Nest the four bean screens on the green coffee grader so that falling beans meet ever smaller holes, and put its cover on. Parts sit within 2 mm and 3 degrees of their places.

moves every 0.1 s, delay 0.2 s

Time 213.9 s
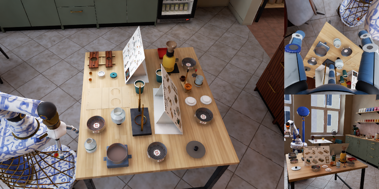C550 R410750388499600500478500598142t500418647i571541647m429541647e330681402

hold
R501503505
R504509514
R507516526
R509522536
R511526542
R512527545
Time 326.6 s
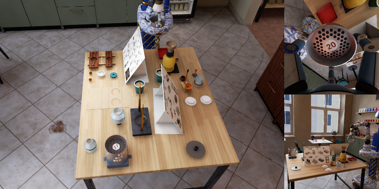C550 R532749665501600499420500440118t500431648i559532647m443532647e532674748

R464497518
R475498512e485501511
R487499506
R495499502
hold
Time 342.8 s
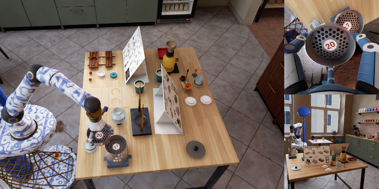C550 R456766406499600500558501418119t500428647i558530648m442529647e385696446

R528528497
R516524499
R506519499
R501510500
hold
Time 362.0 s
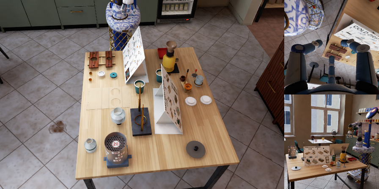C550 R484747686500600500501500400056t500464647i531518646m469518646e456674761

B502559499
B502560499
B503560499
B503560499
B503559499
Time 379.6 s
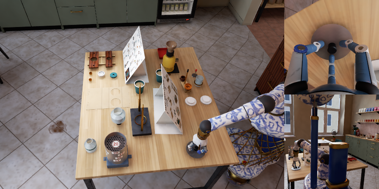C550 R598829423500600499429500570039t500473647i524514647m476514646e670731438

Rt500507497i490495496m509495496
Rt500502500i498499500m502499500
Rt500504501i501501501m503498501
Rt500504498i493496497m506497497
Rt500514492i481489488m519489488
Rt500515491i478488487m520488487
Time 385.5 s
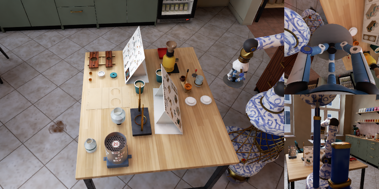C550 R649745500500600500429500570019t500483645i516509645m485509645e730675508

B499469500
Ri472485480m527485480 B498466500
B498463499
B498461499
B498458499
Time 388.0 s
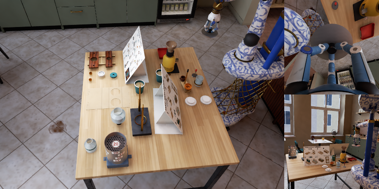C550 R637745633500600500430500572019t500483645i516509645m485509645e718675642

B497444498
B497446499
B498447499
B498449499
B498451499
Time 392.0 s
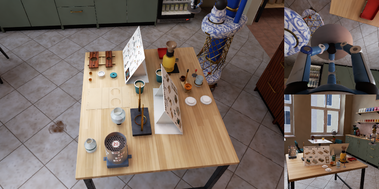C550 R619745714500600500401500512019t500483645i516509645m485509645e676675770

B504439587
B505440586
B505441584
B504443581
B504445579
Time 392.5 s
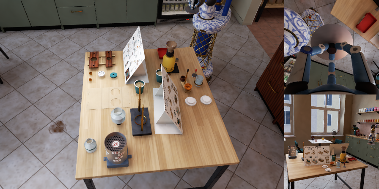C550 R614745710500600500402500480019t500483645i516509645m485509645e651675782

B504447576
B503450572
B503453567
B503456562
B502460557
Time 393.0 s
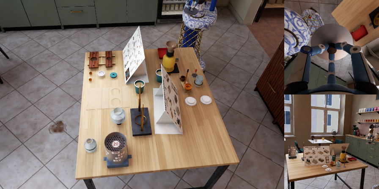C550 R611745706500600500411500454019t500483645i516509645m485509645e628675785

B501464552
B501468546
B501472540
B501477533
B501482526
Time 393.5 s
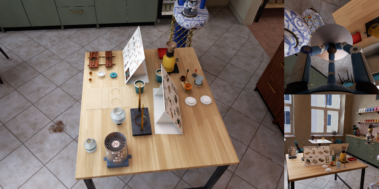C550 R610745703500600500422500438019t500483645i516509645m485509645e612675784

B500487519
B500492512
hold
hold
hold
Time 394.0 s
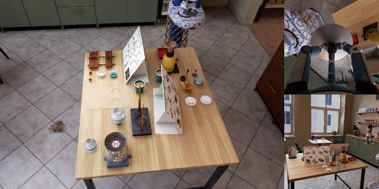C550 R610745701500600500427500432019t500483645i516509645m485509645e607675782

hold
hold
hold
hold
B500498500
B500495500
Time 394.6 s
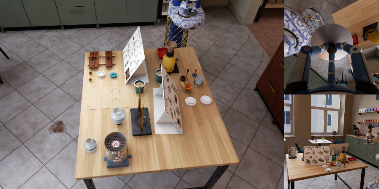C550 R610745701500600500427500432019t500483645i516509645m485509645e607675782

B500492500
B501489500
B501486500
B501482500
B501478501
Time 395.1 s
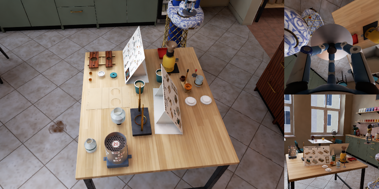C550 R607745701500600500427500432019t500483645i516509645m485509645e602675782

B501475501
B501472500
B501469500
B501466500
B501464500
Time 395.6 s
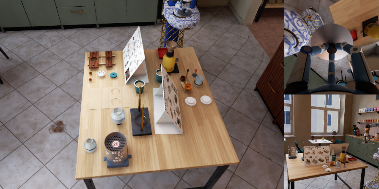C550 R594745699500600500427500432019t500483645i516509645m485509645e589675780

B502461501
B502458501
B502455500
B502453500
B502450501
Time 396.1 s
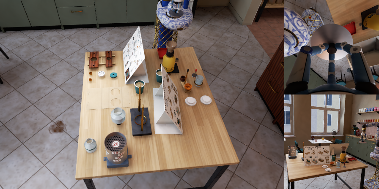C550 R574745696500600500427500432019t500483645i516509645m485509645e568675776

B502448501
B502446500
B502445500
B502443501
B502441501
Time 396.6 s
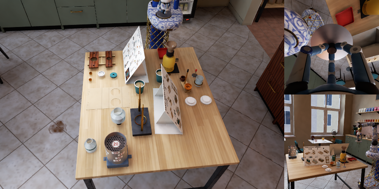C550 R547745691500600500427500432019t500483645i516509645m485509645e541675772

B502440500
Rt501520489i471486480 B503439500
B503438501
B503436501
B502436501
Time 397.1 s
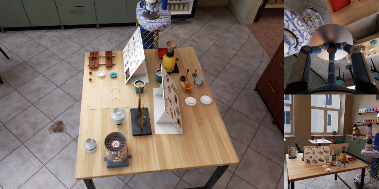C550 R517745687500600500427500432019t500483645i516509645m485509645e509675767

B502435501
B502435500
B503435500
B503435501
B503435501
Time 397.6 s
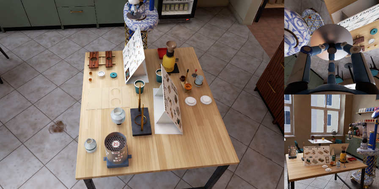C550 R483745681500600500427500431019t500483645i516509645m485509645e475675762

B502436501
B502436500
B503437500
B503438501
B503439501
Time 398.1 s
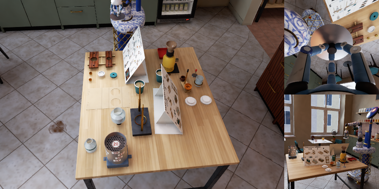C550 R450745676500600500427500431019t500483645i516509645m485509645e442675757

B502440501
B502441500
B502443500
B502445501
B502447501
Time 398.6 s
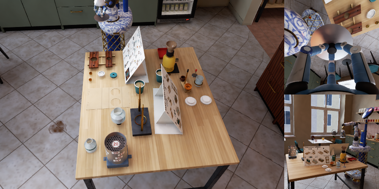C550 R418745671500600500427500431019t500483645i516509645m485509645e411675751

B502449500
B502451500
B502453501
B502456501
B502458500
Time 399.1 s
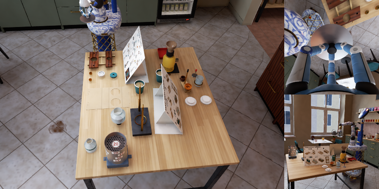C550 R392745666500600500428500431019t500483645i516509645m485509645e385675747

B502461500
B501464500
B501467500
B501470500
B501473501
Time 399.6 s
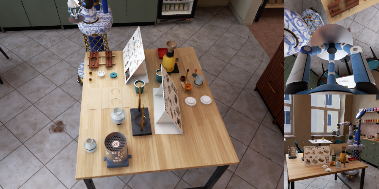C550 R371745663500600500428500431019t500483645i516509645m485509645e365675744

B501476501
B501479500
B501482500
B501486500
B500489500
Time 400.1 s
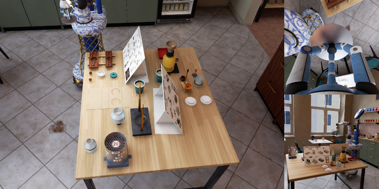C550 R359745661500600500428500431019t500483645i516509645m485509645e353675742

B500493500
B500496500
B500498502
B500496506
B500491513
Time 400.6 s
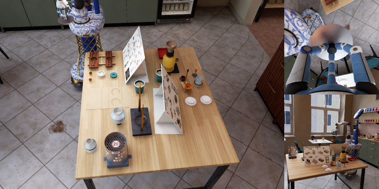C550 R354745660500600500428500431019t500483645i516509645m485509645e349675741

B500486520
B501482527
B501477534
Rt501519489i472485480m529486479 B501473541
B501468547
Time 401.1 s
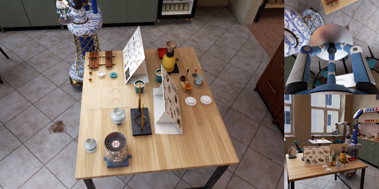C550 R355745659500600500433500426019t500483645i516509645m485509645e343675739

B502464553
B502461559
B503457564
B503454569
B503451573
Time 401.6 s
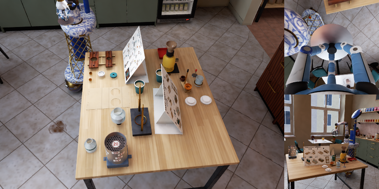C550 R355745656500600500448500415019t500483645i516509645m485509645e328675732

B503449576
B504446580
B504444583
B504443585
B505442586
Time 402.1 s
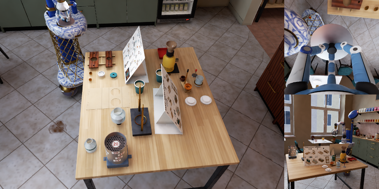C550 R358745651500600500473500404019t500483645i516509645m485509645e310675717

B505441587
B505441587
B504442587
B504442587
B504443585
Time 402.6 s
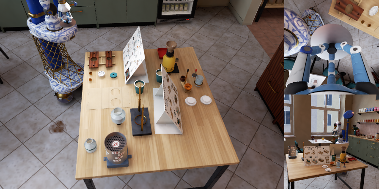C550 R361745647500600500505500400019t500483645i516509645m485509645e296675694

B505444583
B504446580
B504448577
B503451573
B503454569
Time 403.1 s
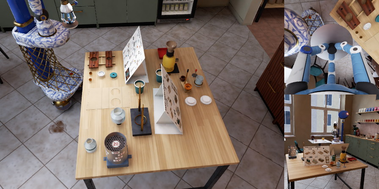C550 R366745645500600500535500406019t500483645i516509645m485509645e290675670

B503457565
B502460560
B501463554
B501468548
B502472541
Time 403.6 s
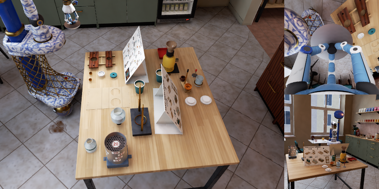C550 R370745644500600500556500417019t500483645i516509645m485509645e290675651

B501476535
B500481528
B500486521
B500491514
B500495507
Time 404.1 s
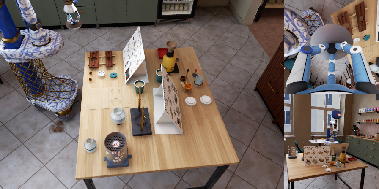C550 R372745644500600500567500425019t500483645i516509645m485509645e292675641

hold
hold
hold
B500499500
B500496500
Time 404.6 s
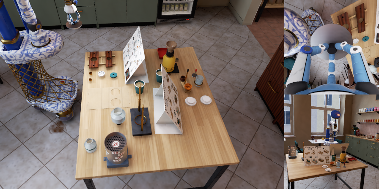C550 R373745644500600500568500427019t500483645i516509645m485509645e292675640

B501492500
B501488500
B501485500
B501481500
B502478499
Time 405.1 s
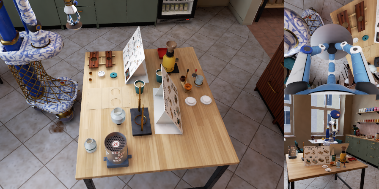C550 R374745639500600500568500427019t500483645i516509645m485509645e293675636

B502474499
B502470500
B502466500
B503463499
Rt501519490m528485479 B503461499
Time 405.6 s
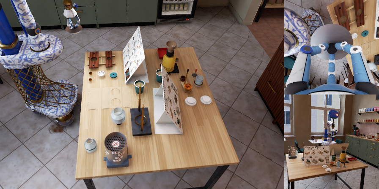C550 R376745625500600500568500427019t500483645i516509645m485509645e295675621

B503458500
B503455500
B504451499
B504449499
B504447499
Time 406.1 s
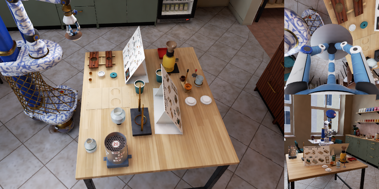C550 R380745602500600500568500426019t500483645i516509645m485509645e299675599

B504445499
B504442499
B504441499
B504439499
B504438499
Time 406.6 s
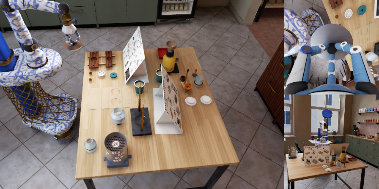C550 R386745572500600500567500426019t500483645i516509645m485509645e304675570

B505437499
B505436499
B505435499
B505434499
B505434499
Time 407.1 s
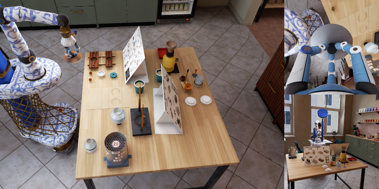C550 R391745539500600500567500426019t500483645i516509645m485509645e310675537

B504434500
B504434499
B505434499
B505435499
B505436499
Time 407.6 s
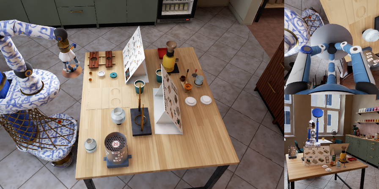C550 R397745504500600500567500426019t500483645i516509645m485509645e316675502

B504437499
B504438499
B504439499
B505441499
B505443499
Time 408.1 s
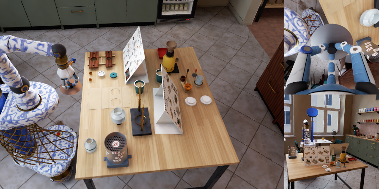C550 R403745471500600500567500425019t500483645i516509645m485509645e321675469

B504445499
B503447500
B503450500
B504453499
B504455499
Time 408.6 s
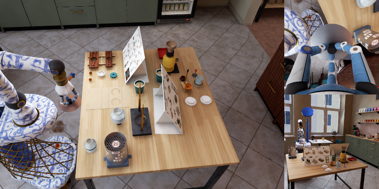C550 R407745443500600500566500425019t500483645i516509645m485509645e326675441

B503458499
B502461500
B503464500
B503467500
B502471499
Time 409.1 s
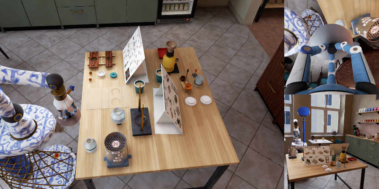C550 R411745421500600500566500425019t500483645i516509645m485509645e330675420

B501474499
B501478500
B502482500
B502485500
B501489500
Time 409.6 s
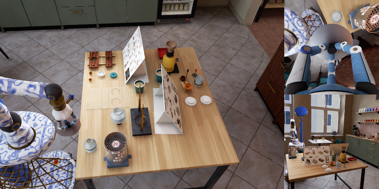C550 R413745408500600500566500425019t500483645i516509645m485509645e332675407

B500493500
hold
hold
hold
hold
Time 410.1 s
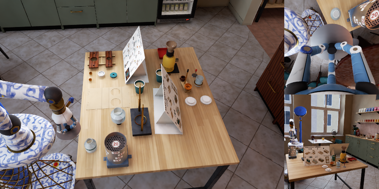C550 R413745405500600500566500425019t500483645i516509645m485509645e332675404

R510502499
R522505500
R535509501
R543511500
R550512498
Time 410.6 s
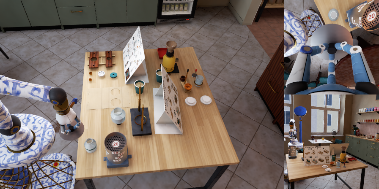C550 R422747405500600500566501425019t500483645i516509645m485509645e342674416

R552513498
R553514498
R552515498
R552517499
R550519499500500499500
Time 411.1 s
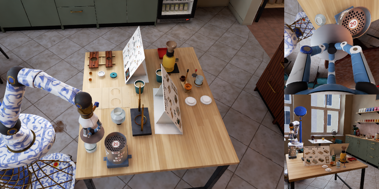C550 R448754405499600500566501425019t500483645i516509645m485509645e373687434

R543523499
R534526499
R520525500
R508520500
R501511500
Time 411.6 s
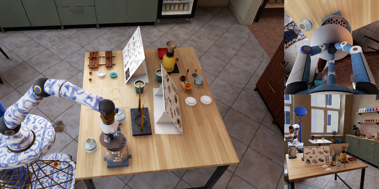C550 R468767404499600500566501425019t500483645i516509645m485509645e392702432

hold
hold
hold
R503501503501500499500
R506503507501500498500
R505506507501500498500
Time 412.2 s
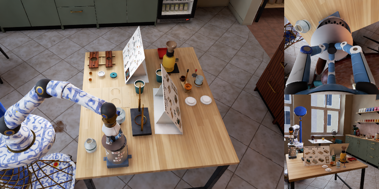C550 R469770404500600500566500425019t500483645i516509645m485509645e393702432

R503509504501500499500
R501509501501500499500
R500509500t501519490i471485479m528486480
R500507501t501519490
R500506500t501519490
